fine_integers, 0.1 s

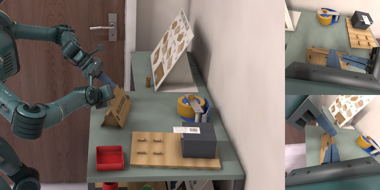R 494 -88 104, 52 74 -43, 82 -30 49, 2. L 509 -40 127, 72 -27 -64, -35 -94 1, 0. Base. Camera 309 -1665 904, 17 88 -45, 98 -18 3
49365,-8805,10447,-17986,-17252,-15536,196,50913,-4014,12734,26750,-4760,12412,0,0,0,0

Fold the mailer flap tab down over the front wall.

49362,-8803,10444,-18003,-17260,-15522,44,49979,-3656,11934,26751,-4750,12420,12,1,-1,0
